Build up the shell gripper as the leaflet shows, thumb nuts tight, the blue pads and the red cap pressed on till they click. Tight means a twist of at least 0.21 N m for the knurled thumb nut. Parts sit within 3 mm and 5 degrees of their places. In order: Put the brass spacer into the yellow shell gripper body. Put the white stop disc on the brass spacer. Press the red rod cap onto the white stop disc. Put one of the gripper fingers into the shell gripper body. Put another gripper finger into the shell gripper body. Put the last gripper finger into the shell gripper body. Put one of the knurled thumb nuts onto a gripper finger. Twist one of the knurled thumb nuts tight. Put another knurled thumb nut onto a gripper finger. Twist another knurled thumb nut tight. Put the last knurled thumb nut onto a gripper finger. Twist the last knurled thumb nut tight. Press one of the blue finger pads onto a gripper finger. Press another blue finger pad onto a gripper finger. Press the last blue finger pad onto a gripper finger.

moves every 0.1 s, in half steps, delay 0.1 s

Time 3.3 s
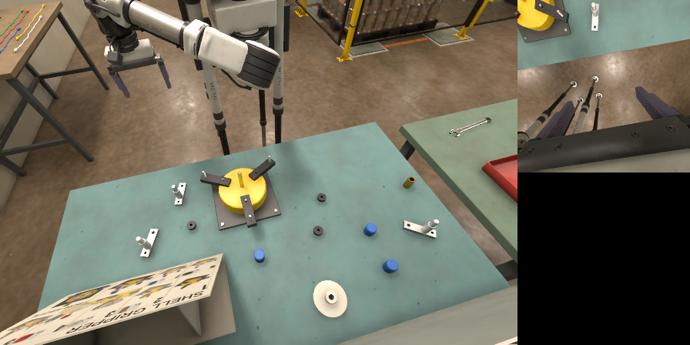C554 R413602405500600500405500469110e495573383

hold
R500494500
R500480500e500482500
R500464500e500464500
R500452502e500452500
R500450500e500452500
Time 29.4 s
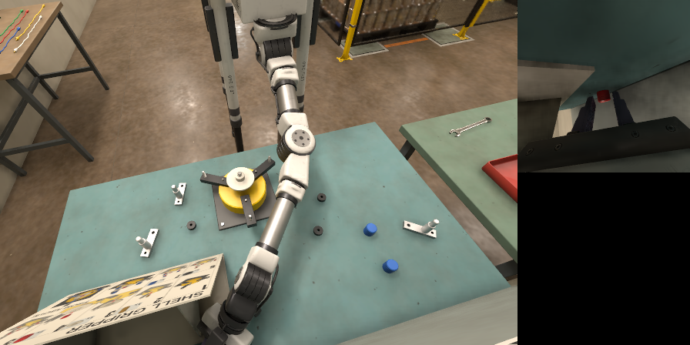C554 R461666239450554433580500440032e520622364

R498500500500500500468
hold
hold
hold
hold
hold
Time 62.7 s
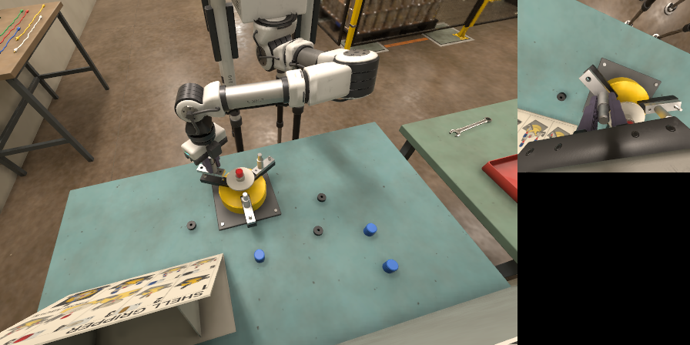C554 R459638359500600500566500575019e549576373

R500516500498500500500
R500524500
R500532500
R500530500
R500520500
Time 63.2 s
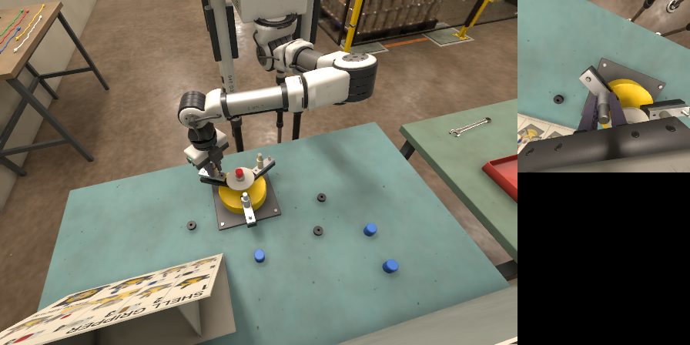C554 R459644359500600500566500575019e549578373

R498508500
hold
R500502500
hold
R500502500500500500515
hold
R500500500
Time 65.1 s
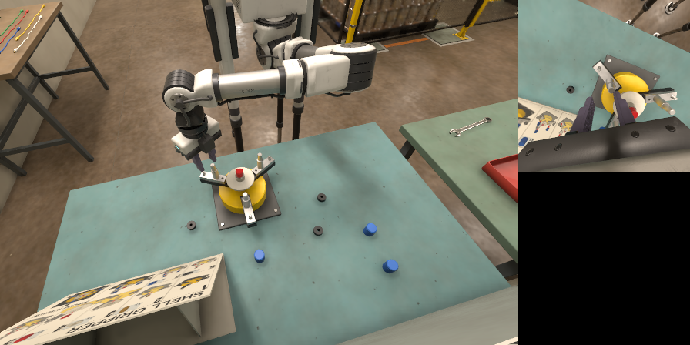C554 R456627353499600500566501575042e546572373

R449558414500500498500
R452588422
R457600431
R464606442
R471604451
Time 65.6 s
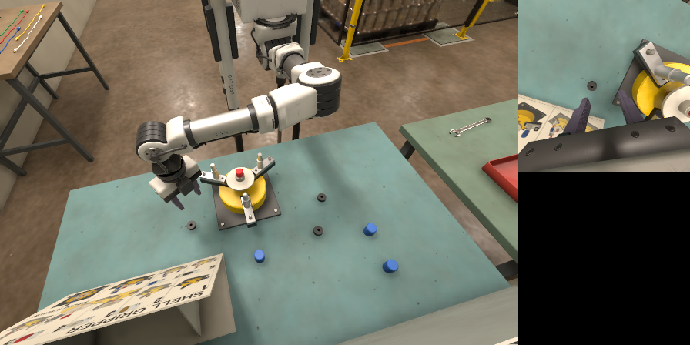C554 R443644333501600501566499575050e529580365

R479588468
R488564483
R497534494
hold
hold
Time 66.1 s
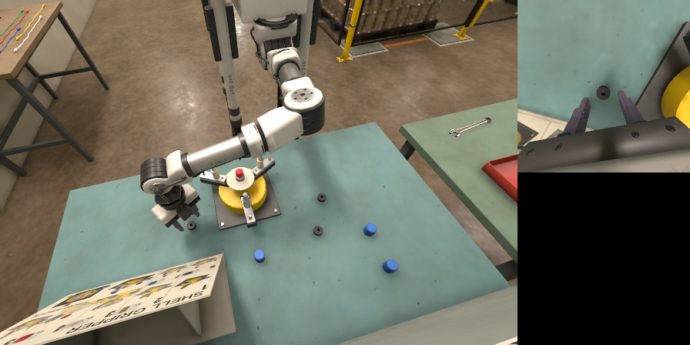C554 R439661327500600500566500575050e522590362

R500500500
R500504500
R500516500
R498530500
R498538498e496526498
R500536498e496524498
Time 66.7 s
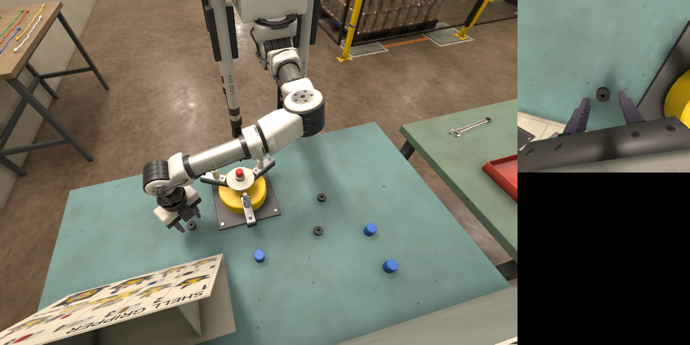C554 R439664327500600500566500575050e522592362

R502522500e502514500
hold
R500500500
R500498498500500500460
R500500500500500500460
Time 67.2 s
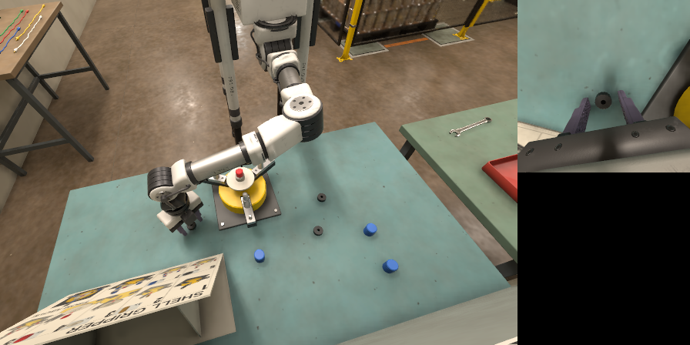C554 R439669327500600500566500575050e522595361

R500500500500500500460
hold
R500500500500500500464
hold
hold
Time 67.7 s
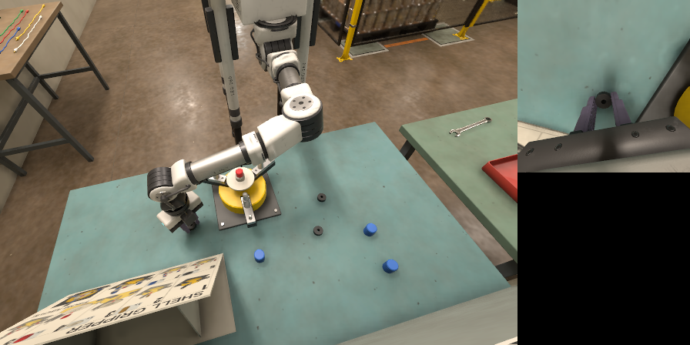C554 R439669327500600500566500575026e522595361

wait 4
R500478502500498500500
R502452504500496500500
R504424517500486500500
R509408531500474500500
R513404550500466500500
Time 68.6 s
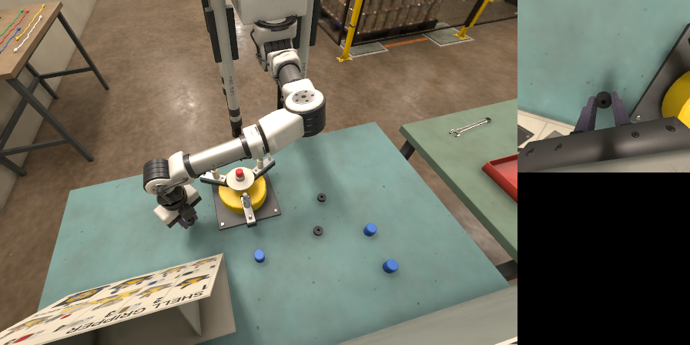C554 R440660328500600500563500578026e523591362

R519410566500464500500
R523424585500468500500
R526440595502476500500e544458521
R527464600502486498500e542472519
R526488593
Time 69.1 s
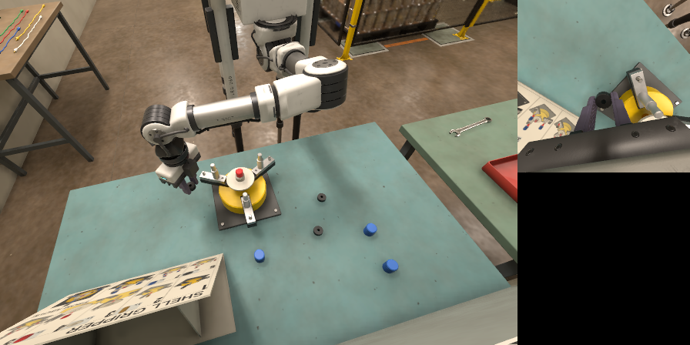C554 R445639346500600499539501592026e533576367

R519514568
R510526539502500500500
R504522517
hold
hold
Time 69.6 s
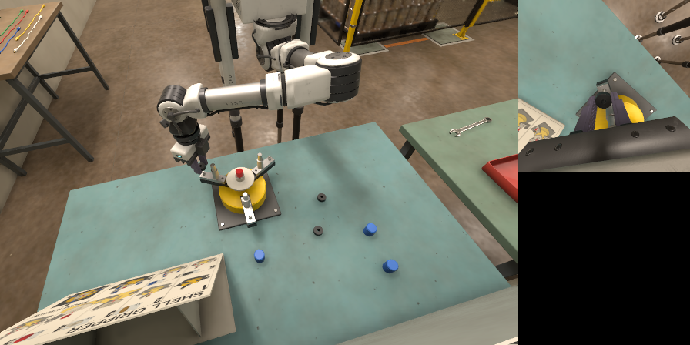C554 R449640361501600500536500593026e539575369

hold
R500508500
R500516500
R500518500
R498514500
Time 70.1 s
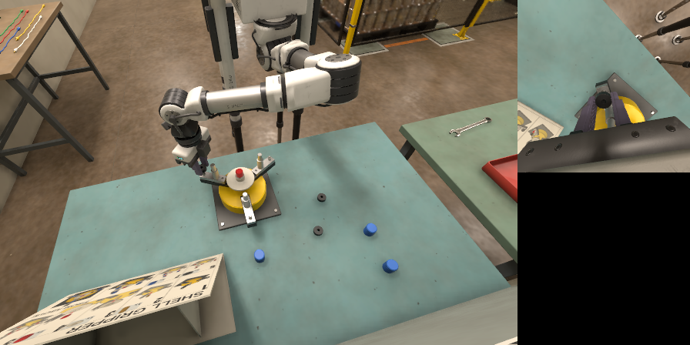C554 R449643361501600500537500593026e539575369

R498512500
R500512500
R500514500
R500514500
hold
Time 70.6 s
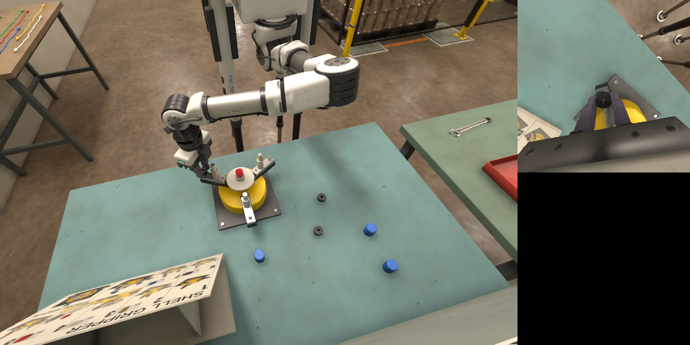C554 R449646361501600500537500593026e539577369

hold
R500496500
R500482500
R500472500
R500462500500500500500
R500464500
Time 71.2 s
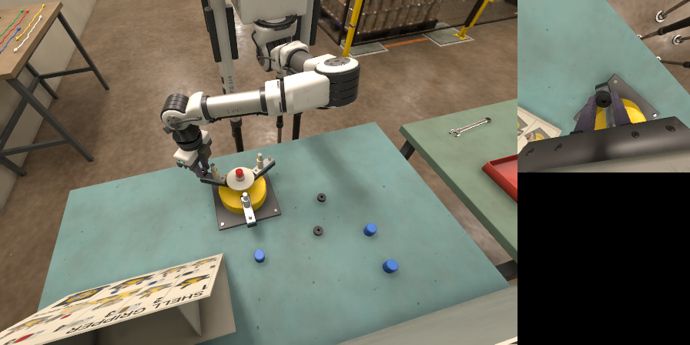C554 R449645361501600500537499593027e539577369

hold
hold
hold
hold
hold
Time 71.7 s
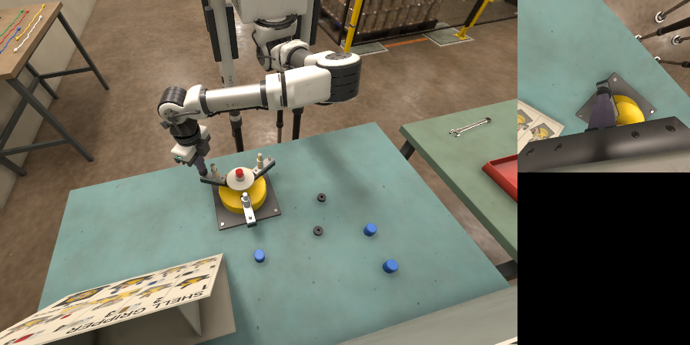C554 R449641361501600500537500593000e539575369

R500500500500500500540
hold
hold
hold
hold
hold
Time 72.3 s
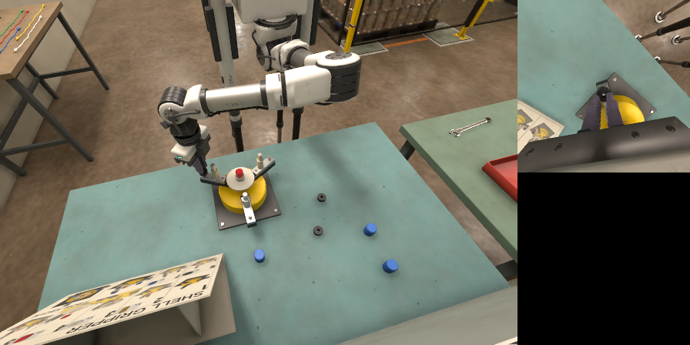C554 R449641361501600500537500593019e539575369

hold
hold
R500502500
R500512500
R500522502
R498526502500500502500
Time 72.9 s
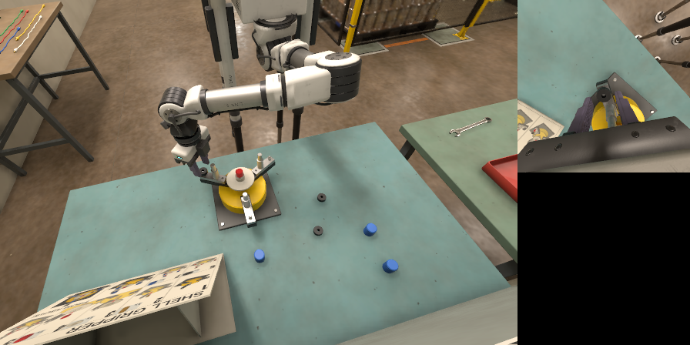C554 R449642361501600500536500593040e539575369

R498522502
R500512500
hold
R500500500500500500460
hold
hold
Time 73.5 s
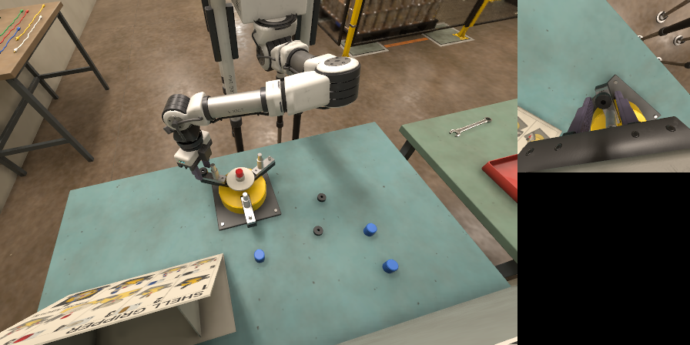C554 R449646361500600500537500593040e539577369

hold
hold
hold
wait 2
R500502502500548498500
R500504502500596498500
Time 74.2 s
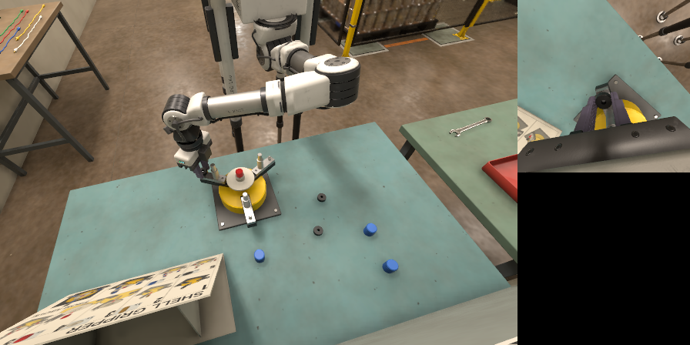C554 R449646361500600500537500593026e539577369

R500506502500618498500
R500506502502620498500e503528494
R500506502502620498500
R500506502502620500500
R500506502502620500500
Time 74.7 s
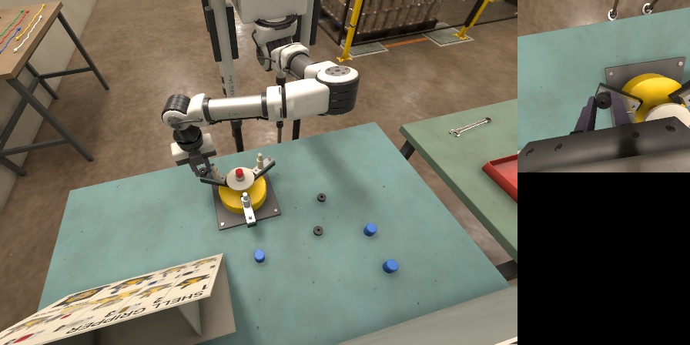C554 R449646361500600499597500523026e539582368

R500506502502622498500e503530494
R500506502502622498500
R500506502502620498500
R500506502500620500500
R500506502500620500500
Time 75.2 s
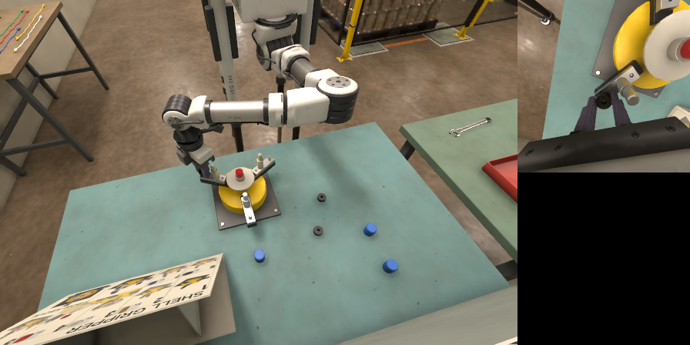C554 R449646361500600500567500426026e540588367

R500506502502622498500
R500506502502622498500e500520498
R500506502500620498500
R500506500502620500500
R500506500502620500500
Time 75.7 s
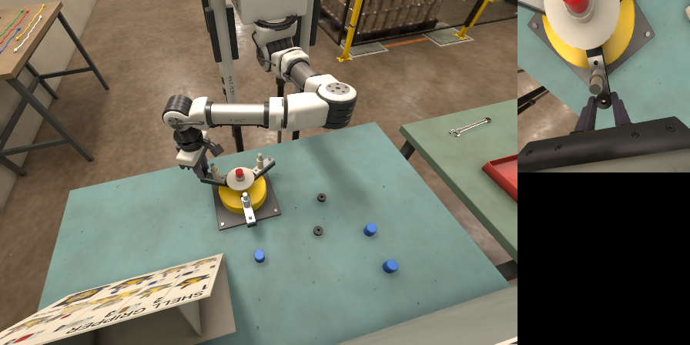C554 R449646361500600500466500406026e540592366

R500506500500620498500
R500506500500622498500e498516498
R500506500502622498500
R500506500502620498500
R500506500500620500500
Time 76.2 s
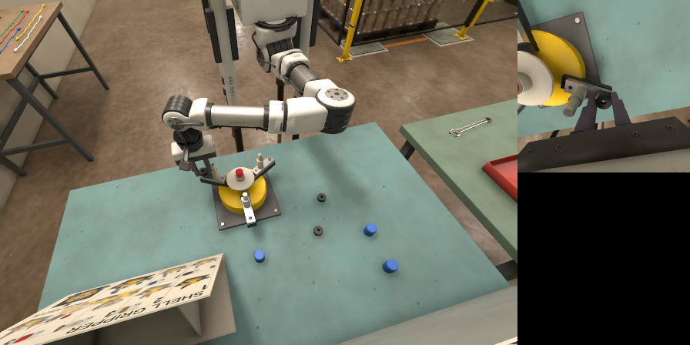C554 R449646361500600501401500485026e539595366

R500506500500620500500
R500506500500622498500
R500506500500622498500
R500506500500612498510
R500506500500572498507
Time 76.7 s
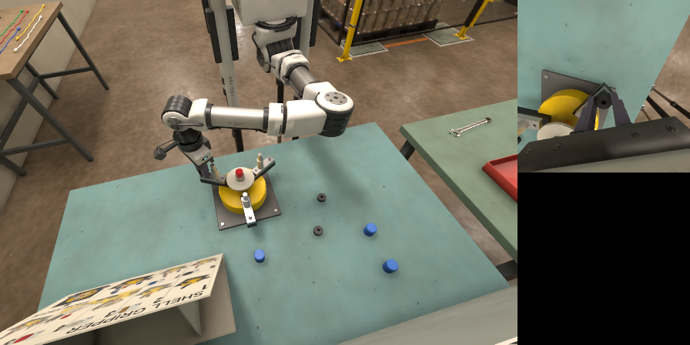C554 R449646361500600500440500580026e539597366

R500506502500530500500
R500502500500506500500
hold
hold
hold
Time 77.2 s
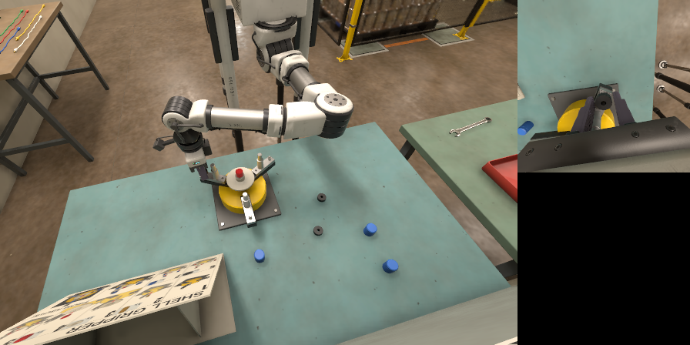C554 R449647361501600500468500595033e539598366

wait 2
R500500500500450500500
R500500500500400500500
R500498500500378500500
R500498500500376500500
R500498500498376500500
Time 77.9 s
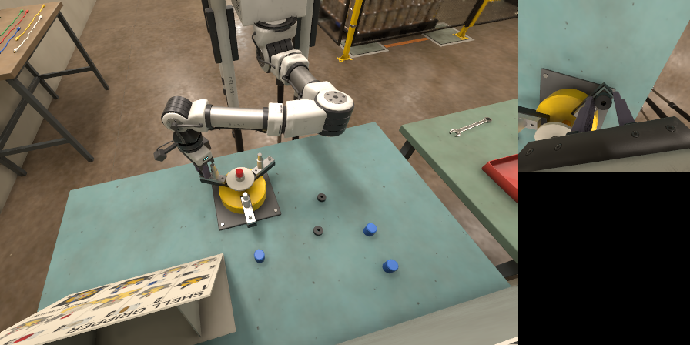C554 R449647361501600501423500563033e539596366

R500498500498376500500
R500498500500376502500
R500498500500376502500e504490502
R502500500500376500500
R500500500500376500500
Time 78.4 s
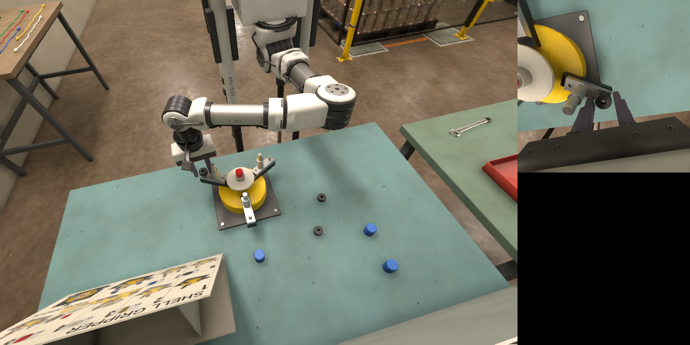C554 R449646361500600500409500458033e539591366

R500500500498374500500
R500498500498376500500
R500500500500376500500
R500500500500376500500
R500500500500376500500
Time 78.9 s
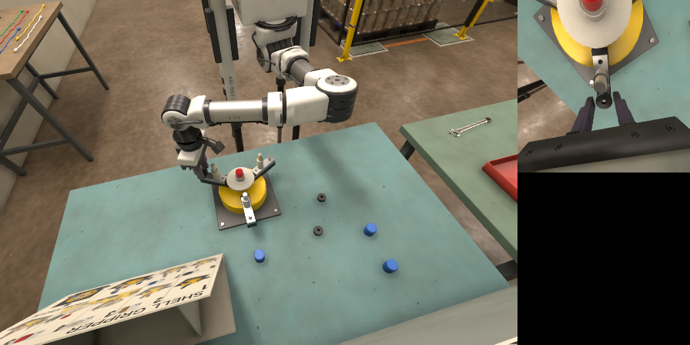C554 R449646361501600500498500400033e539586367

R500498500498376500500
R500500500498374502500e502484504
R500500500500376502500
R500500500500376502500
R500500500500376500500
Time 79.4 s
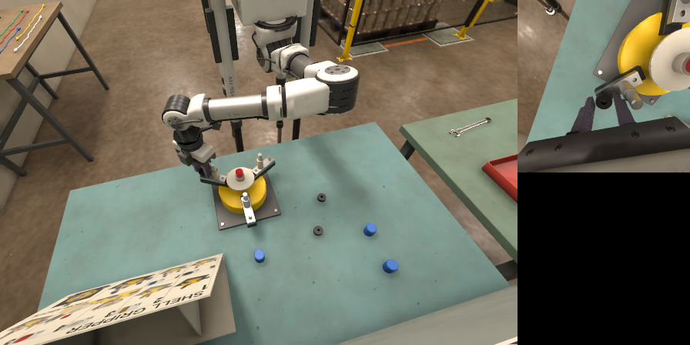C554 R449646361500600500589500455033e539581368

R500500500500376500500
R500500500500384500467
R500500500500424500500
hold
hold
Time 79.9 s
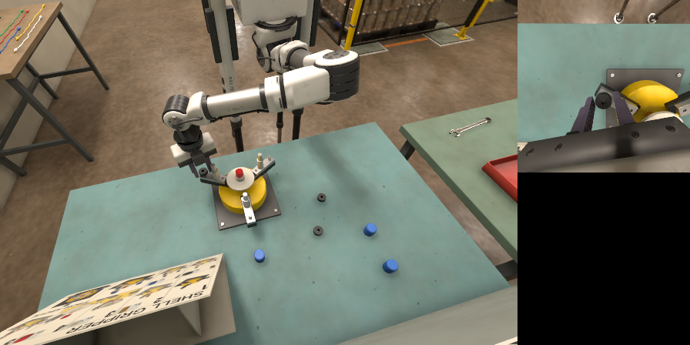C554 R449646361500600500587500550033e538574370

R500500500500500500500
hold
R500500500500508500500
R500500500500550500500
R500500500500596500500
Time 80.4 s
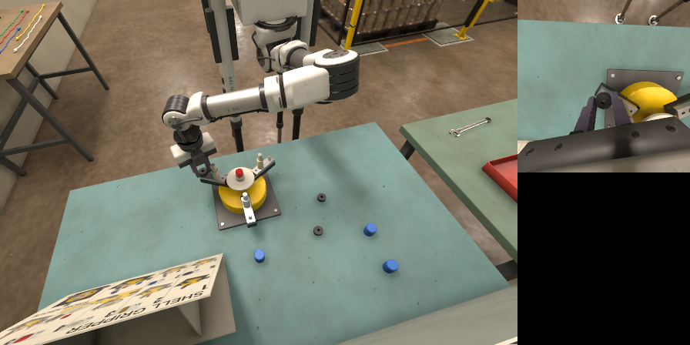C554 R449646361500600500588500547027e538574370

R500500500500620500500
R500500500500624500500
R500500500500624500500
R500500500500624500500e503530494
R500500500500624498500
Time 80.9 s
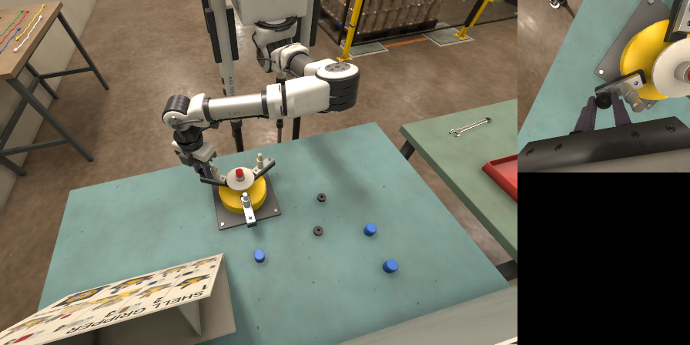C554 R449646361500600500583500445027e539580368

R500500500500624498500
R500500500500624500500
R500500500500624500500
R500500500500626500500e498526496
R500500502500626500500
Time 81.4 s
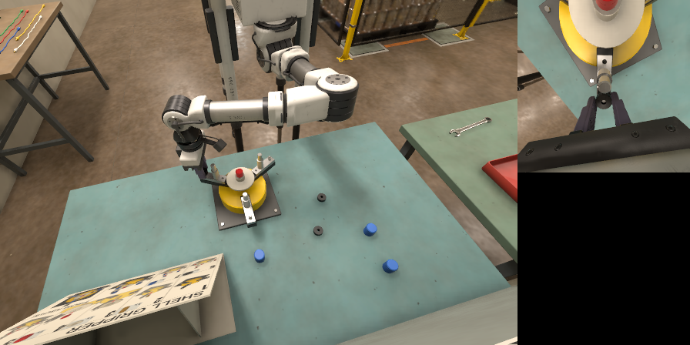C554 R449646361500600500487500401027e539586367

R500500502500624500500
R500500502502624498500
R500500502502624498500
R500500502500624500500
R500500502500624500500e500520498
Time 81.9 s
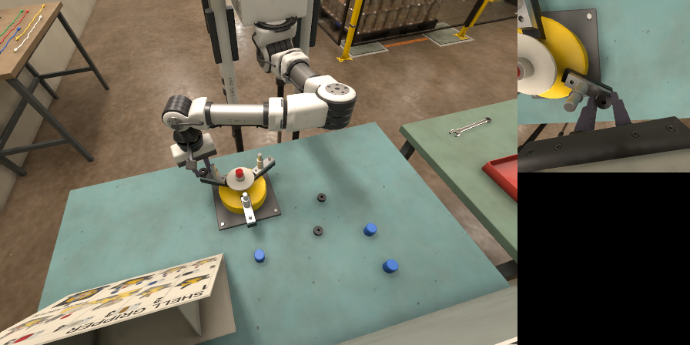C554 R449646361500600500405500468027e539591366

R500500502502626498500
R500500502502626498500
R500500502500624498500
R500500502500624500500
R500500502500616500510
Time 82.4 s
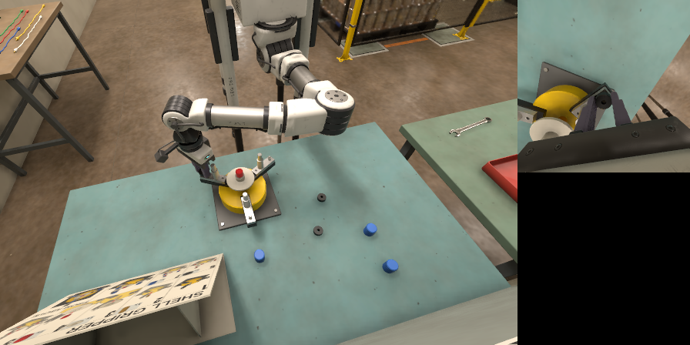C554 R449646361500600500430500572027e539595366

R500500502500576498507
Re496512498
hold
R500500502500500500500
hold
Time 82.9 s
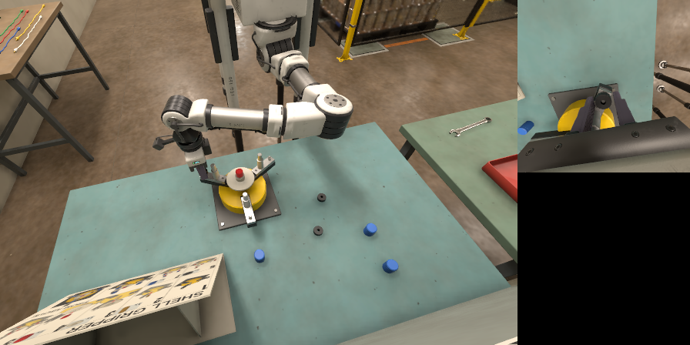C554 R449646361500600500468500595034e539598366

hold
hold
R500500500500450500500
R500500500500400500500
R500500498500376500500
R502500500500376500500
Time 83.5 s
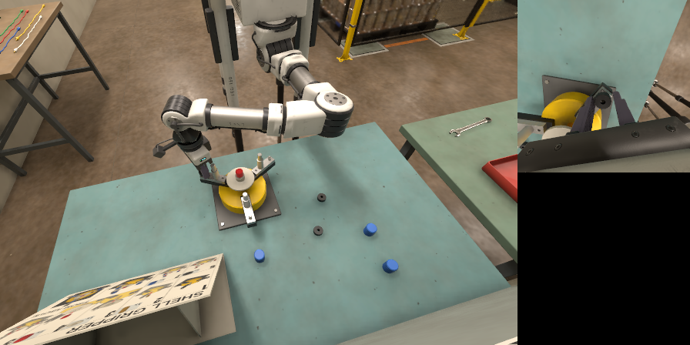C554 R449646361501600500430500572034e539597366

R502500500500376500500
R500500500498376500500
R498498500498376500500
R500498500500376500500
R502500500500374502500
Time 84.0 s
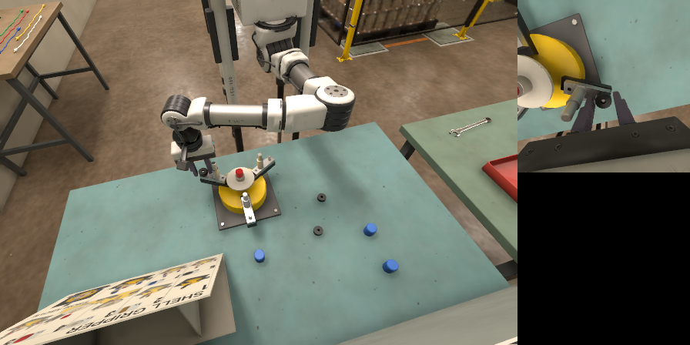C554 R449646361501600500405501469034e539592366

R500500500500374502500
R500500500500376500500
R500500500500376500500
R500500500498376500500
R500500500498376500500e500486502
